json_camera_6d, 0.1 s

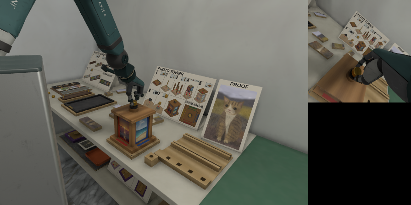R -89 -5 838, -13 89 44, 66 -26 70, 9, tips 6 29 124, 21 63 125, 6 43 72. Base. Camera 535, 5 -92 -39
{"arm": {"position": [-0.089, -0.005, 0.838], "rotation": [-0.737, -0.385, 0.556, 0.664, -0.257, 0.702], "gripper": 0.009, "thumb": [0.006, 0.029, 0.124], "index": [0.021, 0.063, 0.125], "middle": [0.006, 0.043, 0.072]}, "base": [0.000, 0.000, 0.000]}

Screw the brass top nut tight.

{"arm": {"position": [-0.088, -0.005, 0.837], "rotation": [-0.735, -0.386, 0.557, 0.666, -0.254, 0.701], "gripper": 0.000, "thumb": [0.018, 0.040, 0.121], "index": [0.017, 0.053, 0.122], "middle": [0.006, 0.043, 0.071]}, "base": [0.000, 0.000, 0.000]}
